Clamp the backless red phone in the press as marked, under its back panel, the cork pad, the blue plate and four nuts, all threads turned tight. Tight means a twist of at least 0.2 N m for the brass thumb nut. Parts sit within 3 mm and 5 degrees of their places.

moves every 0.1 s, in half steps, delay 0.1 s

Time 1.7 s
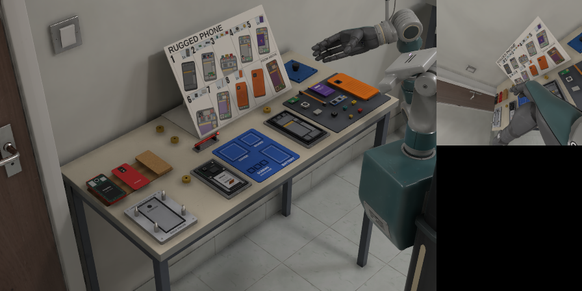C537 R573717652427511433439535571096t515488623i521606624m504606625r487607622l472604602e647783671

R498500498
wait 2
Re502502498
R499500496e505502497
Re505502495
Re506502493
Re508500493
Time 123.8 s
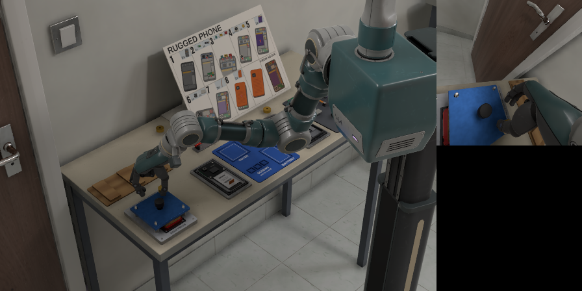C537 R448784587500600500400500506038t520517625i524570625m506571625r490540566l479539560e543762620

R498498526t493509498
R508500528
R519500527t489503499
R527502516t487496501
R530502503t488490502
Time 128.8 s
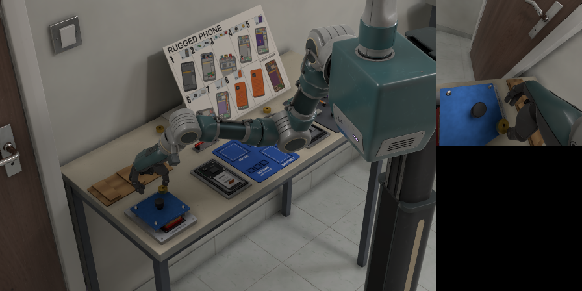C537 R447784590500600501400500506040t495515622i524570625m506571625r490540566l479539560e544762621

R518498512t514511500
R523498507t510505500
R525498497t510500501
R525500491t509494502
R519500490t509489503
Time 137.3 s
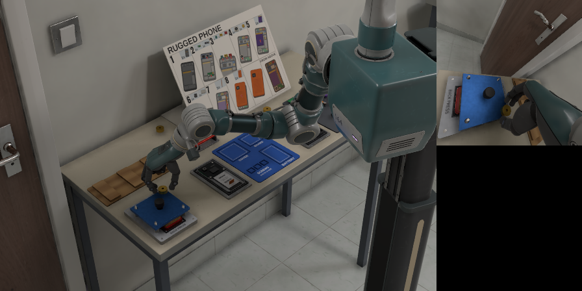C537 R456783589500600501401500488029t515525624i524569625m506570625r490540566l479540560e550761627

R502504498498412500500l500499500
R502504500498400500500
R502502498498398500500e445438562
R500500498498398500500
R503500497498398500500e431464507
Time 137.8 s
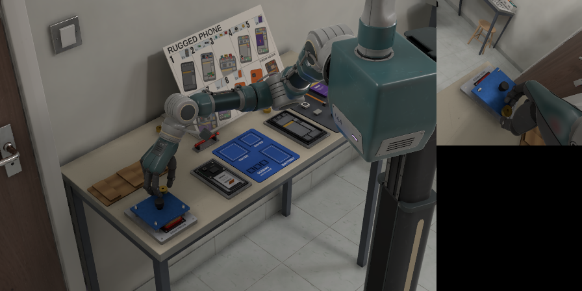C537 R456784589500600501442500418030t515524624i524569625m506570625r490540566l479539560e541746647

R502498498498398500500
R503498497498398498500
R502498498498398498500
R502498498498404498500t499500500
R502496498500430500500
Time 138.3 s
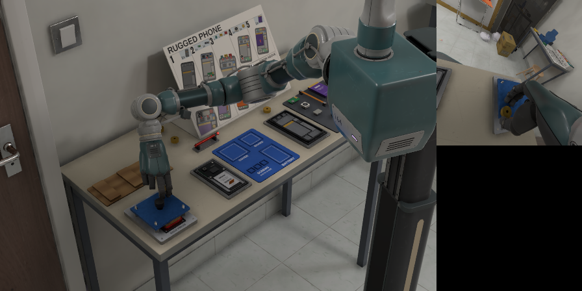C537 R456784589500600499539499408030t516524624i524569625m506569625r490540566l479539560e518738641

R503496497500460500500
R504498499502482500500
R504500499502492500500
hold
hold
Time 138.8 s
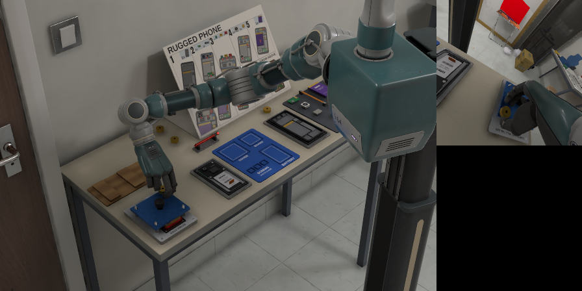C537 R456784589500600500556500417031t515523625i524569625m506569625r490540566l479539560e514736639

Rt500502499
R502498498
Rt500501500i500498500m500497500
R500500502498502500500t500500501i500496500m500495500
R499500506498506498500
R501500506500508498500t500499500i500496500m500495500
R502498502502510500500i500496500m500495500
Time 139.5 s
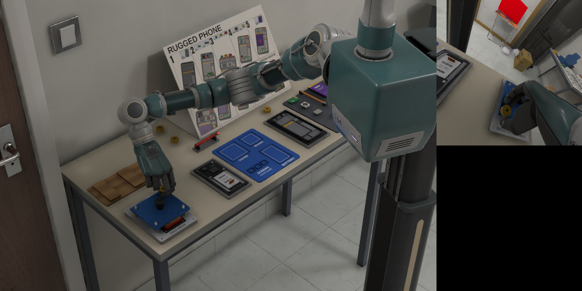C537 R455784590501600499554499416026t515524625i524566625m506565625r490540566l479539560e514737639

R502498500500518502500i500496500m500499500
R502498500500530502500i500496501
R502500500502558500500t501504500i499500500m500498499
R500500500502588500500t501510498i499497499m500494498r500500499l500501499e567518538
R502500500500602502500t501516496i498494497m500491497r500500497l501500497
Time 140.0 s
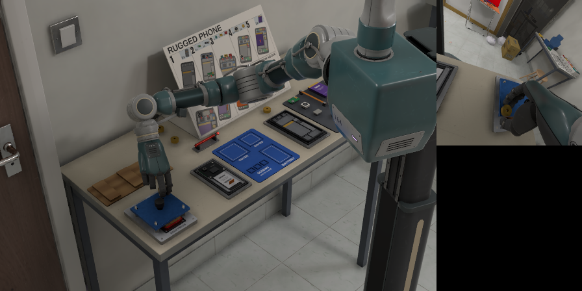C537 R455784590501600500522500403024t515525624i524563626m506564626r490540566l479539560e519738643

R502498500500606502500t501517495i499492497m500490496l501500497
R502496500502606502500m499490496r500500497l501501497e580520520
R502496500502604502500t502515496i498491497m499488495r500500497l501501497
R502496500502604502500r500500497e567544476
R500496502502606502500r500500497l500500498
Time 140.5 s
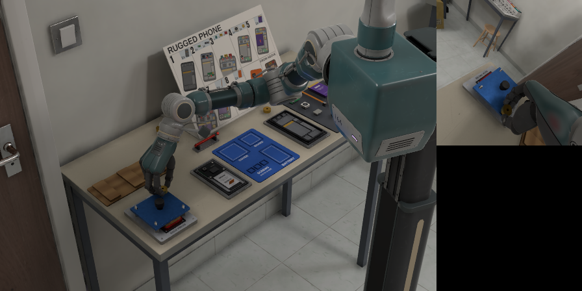C537 R456784590500600500433500425017t515530623i524562625m506563625r490540561l479540555e540743649

R500496502502608502500t502514496r500500497l500500498
R502494502502602502500
R502494502502572502500m500489496r500501498l500501498
R502494502502540502500
R501496504502520500500
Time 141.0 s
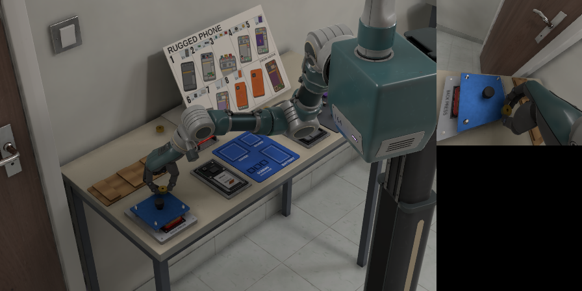C537 R455784589500600499400500496018t513529624i524562625m506563626r491541558l479540552e550759631

Rt505515496m499488495r499501499l500501499
hold
hold
R502494502502522500500r500501499
R503494503502542500500
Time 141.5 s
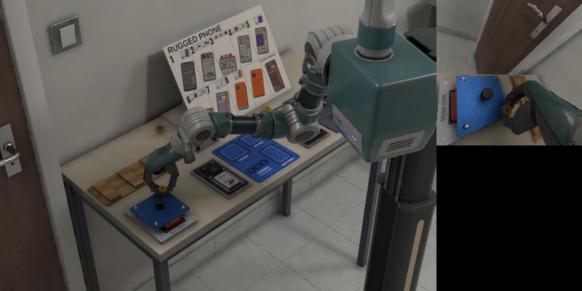C537 R455784590500600499400500504018t514529624i524562625m506562626r490542557l478542551e551760628

R504496499502548500500t504516495m500492496r500501499
R502496498502544500500
R502496498502530500500
R502496498502516500500
Rt507517495
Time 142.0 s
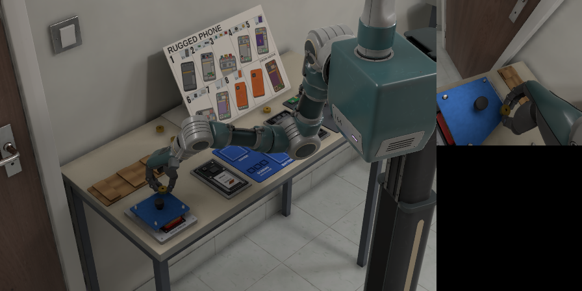C537 R455784590499600500408499538017t513529624i524563625m506560625r490542556l478542551e550764616

hold
hold
R502498500500496500500t504508498i499495499m500496498
R502496500500492500500t499500500i500500501m500499500
R502494500500484500500t499499500i500501500m500501500
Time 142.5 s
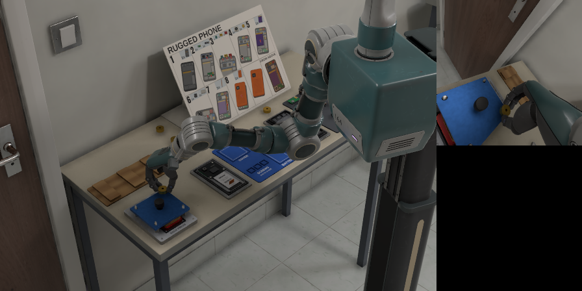C537 R455784590499600500407499537019t513528624i524563626m507561625r490542556l478542551e550764616

R502492498500472500500t499499500i500502500m500502500
R502488498500440500500t500499499i500502499
R502486498498412498500t500498500i500503500m500503500
R502486500498398498500t501495500i500506500m500508500r500500503l500498502
R502490498498394500500m500508500r500499504l501497503
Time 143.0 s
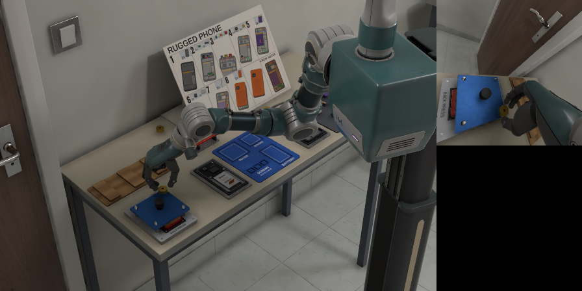C537 R455781590500600501401500487024t513526624i524566625m507564625r490542556l478542551e549759630

R503494497498394500500t502497500i500504500r500498507l500498505e462426590
R503498497498394500500
R503498497498394500500r500500504l500500503e438446538
R502498498498394498500r500500502
R502498498497394497500r500500502l501500502e423474485
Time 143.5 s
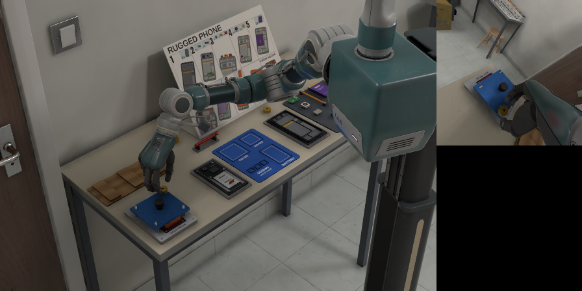C537 R455780590499600501454500411034t515522624i524571625m507571625r490541564l478539557e538742650

R500498498497394497500
R503500497498394500500r500500502l500500502
R502498498498400500500
R504496499498428498500l500500501
R502498498500458500500
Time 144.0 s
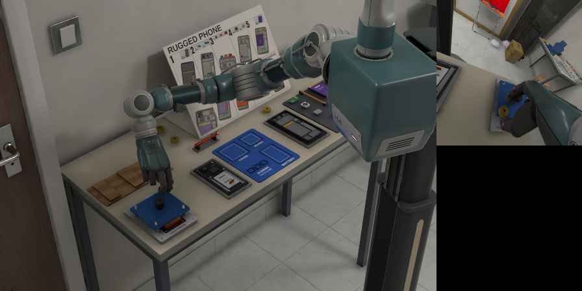C537 R455780590501600499548499412034t515522624i524571625m507571625r490541566l478539559e515735641

R504500499502482500500
R504498499500494500500
R502498498500498500500
hold
hold
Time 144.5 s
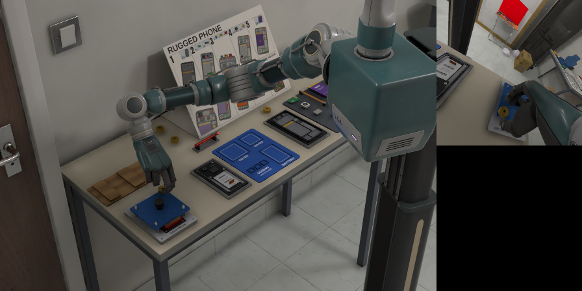C537 R455780590500600499556499417034t515522624i524571625m507571625r490541566l478539559e513735640

hold
Rt500502500i500497500m500497500
Rt500507500i500492500m500492500
Rt500511500i500488500m500488500
Rt500510501i500489500m500489500
Rt500509501i500494500m500495500
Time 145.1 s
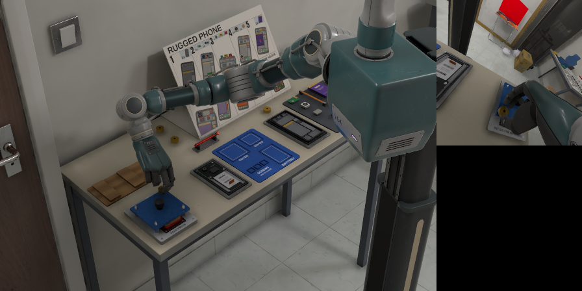C537 R455780590500600499555499417017t515530624i524562626m507562625r490541566l478539559e513735639

Rt500503500i500497500m500497500
Ri499498499
Rt500501500i500499500
hold
R502502500
R502506500502500500500
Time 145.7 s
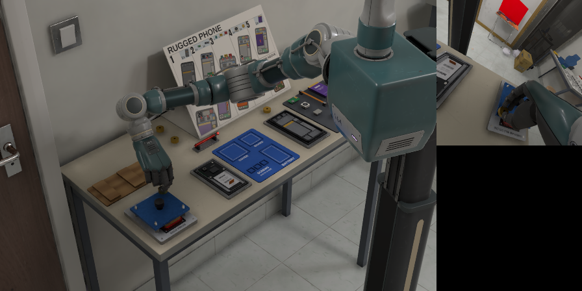C537 R455780590500600499555499417006t515536625i524557626m507557625r490541566l478539559e513735639

R502512502
R499518504
R498526508500504500500
R496534509502510500500
R495538511502522500500i499501500m499500500
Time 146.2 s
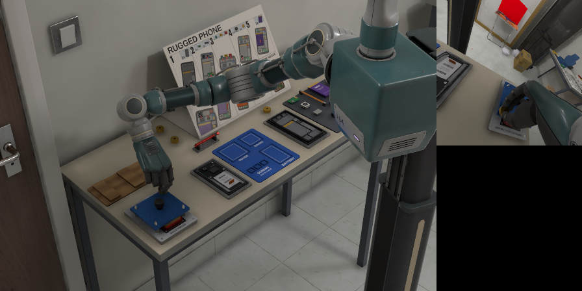C537 R455781590500600498554498416006t515536625i524557625m507557625r490541566l478539559e513735639

R495542513504534501500
R497542512506554501500
R498542510506570501500
R497542512506578499500t501501499
R497540512508582500500i500503502m500497501
